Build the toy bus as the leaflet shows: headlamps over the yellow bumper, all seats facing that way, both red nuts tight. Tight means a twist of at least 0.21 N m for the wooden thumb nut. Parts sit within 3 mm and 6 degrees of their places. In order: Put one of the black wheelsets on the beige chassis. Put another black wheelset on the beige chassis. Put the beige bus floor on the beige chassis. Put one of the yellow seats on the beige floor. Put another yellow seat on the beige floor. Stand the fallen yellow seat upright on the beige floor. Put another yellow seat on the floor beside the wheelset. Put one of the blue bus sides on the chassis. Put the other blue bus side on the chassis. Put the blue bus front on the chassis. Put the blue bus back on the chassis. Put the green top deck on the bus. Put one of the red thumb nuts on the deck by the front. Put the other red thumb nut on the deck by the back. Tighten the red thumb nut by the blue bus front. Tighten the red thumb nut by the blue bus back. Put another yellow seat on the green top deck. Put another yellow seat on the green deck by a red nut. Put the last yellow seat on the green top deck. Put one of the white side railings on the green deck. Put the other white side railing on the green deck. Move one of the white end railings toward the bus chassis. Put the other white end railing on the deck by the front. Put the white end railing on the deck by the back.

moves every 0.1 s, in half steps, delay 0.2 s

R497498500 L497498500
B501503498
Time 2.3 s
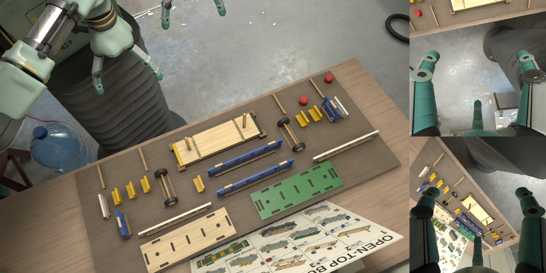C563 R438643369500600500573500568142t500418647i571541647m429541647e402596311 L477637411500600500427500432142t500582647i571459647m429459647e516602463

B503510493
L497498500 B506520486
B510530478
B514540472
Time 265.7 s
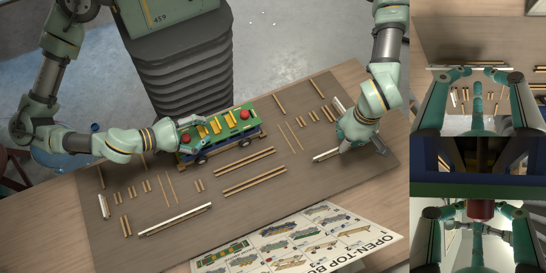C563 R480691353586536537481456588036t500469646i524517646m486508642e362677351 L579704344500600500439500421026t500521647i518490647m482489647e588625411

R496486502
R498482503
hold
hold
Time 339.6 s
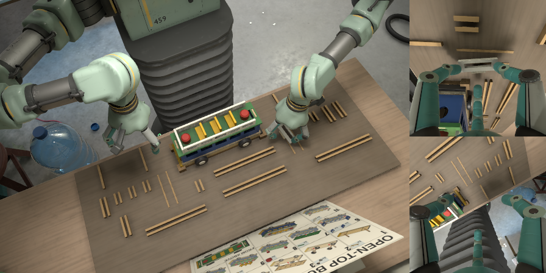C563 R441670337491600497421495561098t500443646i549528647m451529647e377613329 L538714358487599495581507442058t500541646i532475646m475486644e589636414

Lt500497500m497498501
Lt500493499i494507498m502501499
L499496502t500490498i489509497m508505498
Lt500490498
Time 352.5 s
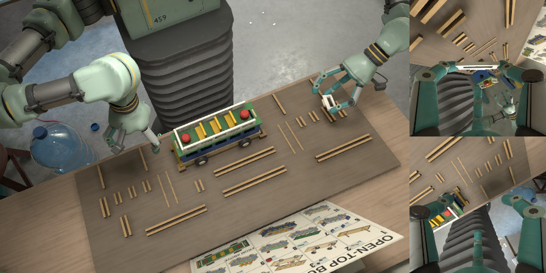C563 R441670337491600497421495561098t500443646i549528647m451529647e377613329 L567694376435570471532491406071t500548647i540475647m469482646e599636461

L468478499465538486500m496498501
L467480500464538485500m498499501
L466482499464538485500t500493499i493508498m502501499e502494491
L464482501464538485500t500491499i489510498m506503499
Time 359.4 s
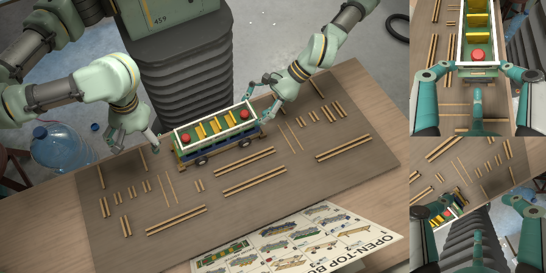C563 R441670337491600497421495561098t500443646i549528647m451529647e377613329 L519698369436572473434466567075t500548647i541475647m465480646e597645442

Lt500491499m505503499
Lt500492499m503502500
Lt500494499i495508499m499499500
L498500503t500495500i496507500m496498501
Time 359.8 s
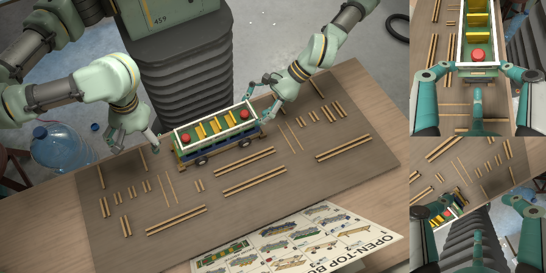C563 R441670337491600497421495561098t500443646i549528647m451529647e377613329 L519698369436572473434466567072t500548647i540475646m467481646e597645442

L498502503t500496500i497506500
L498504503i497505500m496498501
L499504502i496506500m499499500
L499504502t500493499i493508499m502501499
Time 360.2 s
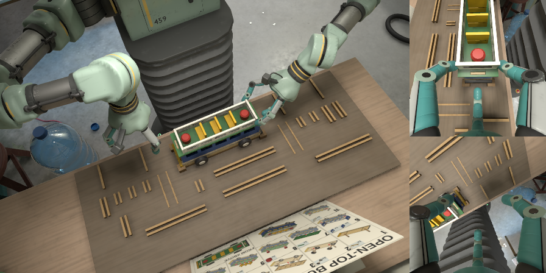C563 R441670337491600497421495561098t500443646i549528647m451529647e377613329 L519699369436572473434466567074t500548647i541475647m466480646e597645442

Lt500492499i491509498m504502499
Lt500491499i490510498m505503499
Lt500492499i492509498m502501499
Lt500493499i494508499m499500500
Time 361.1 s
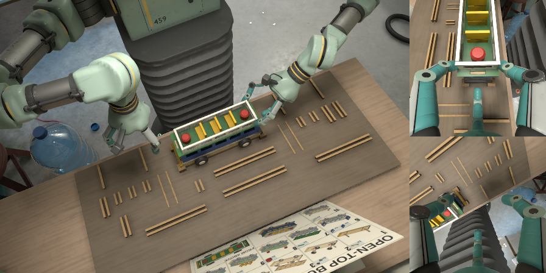C563 R441670337491600497421495561098t500443646i549528647m451529647e377613329 L519699369436572473434466567075t500548646i541475647m466480646e597646442

Lt500501500i500499500m502501499
Lt500502500i501499500m500500499
Lt500503500i503499500m498499500
Lt500504500i504498500m496498500
Lt500508500i508496500m487492501
Lt500505500i506498500m487493501
hold
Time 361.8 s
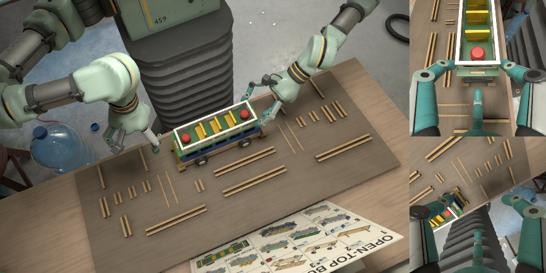C563 R441670337491600497421495561098t500443646i549528647m451529647e377613329 L519700369436572473434466567086t500554647i546472647m461477646e597646442

hold
Lm498499500
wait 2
L506484505
L520468510
L541438519
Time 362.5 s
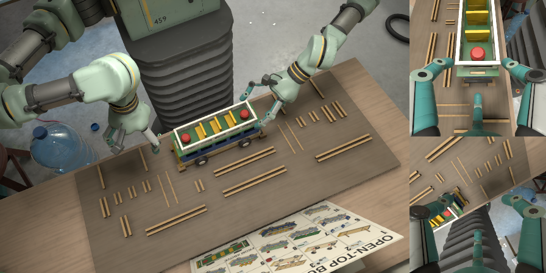C563 R441670337491600497421495561098t500443646i549528647m451529647e377613329 L519700369436572473434466567097t500557647i549472647m451472647e597646442

L558414526
L564402531
L563406530
L549426525
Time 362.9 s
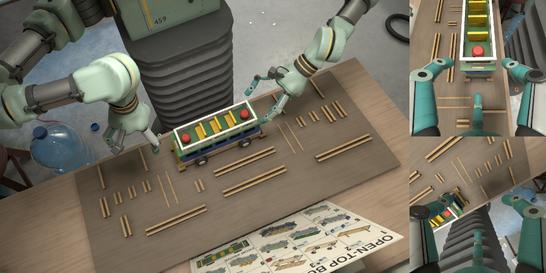C563 R441670337491600497421495561098t500443646i549528647m451529647e377613329 L524693371436572473434467567098t500557647i549472647m451472647e598641447

L534446515
L517468510
hold
hold
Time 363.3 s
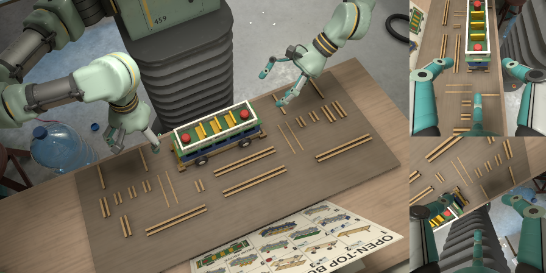C563 R441670337491600497421495561098t500443646i549528647m451529647e377613329 L533680375436572473434467567098t500557647i549472647m451472647e599635455

hold
hold
hold
hold
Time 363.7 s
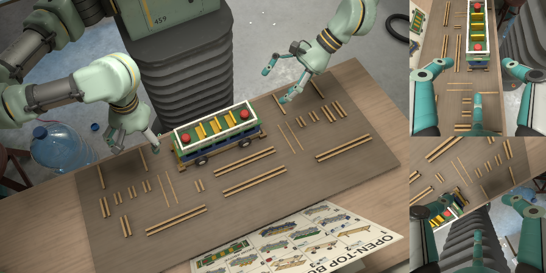C563 R441670337491600497421495561098t500443646i549528647m451529647e377613329 L534678375436572473434466567098t500557647i549472647m451472647e599635456

hold
hold
hold
hold
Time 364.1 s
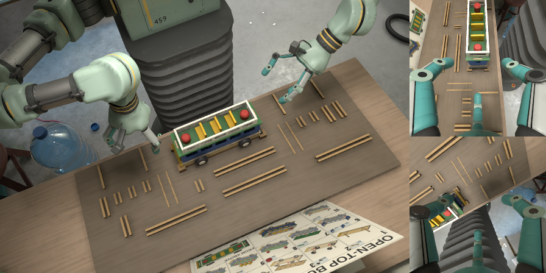C563 R441670337491600497421495561098t500443646i549528647m451529647e377613329 L534678375436572473434466567098t500557647i549472647m451472647e599635456

hold
hold
hold
hold
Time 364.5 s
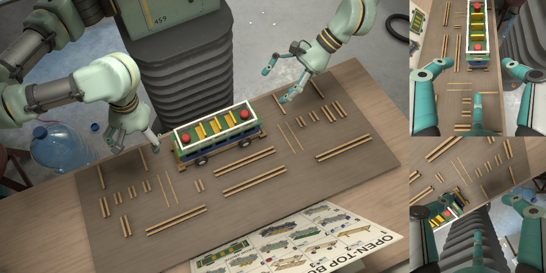C563 R441670337491600497421495561098t500443646i549528647m451529647e377613329 L534678375436572473434466567098t500557647i549472647m451472647e599635456

done
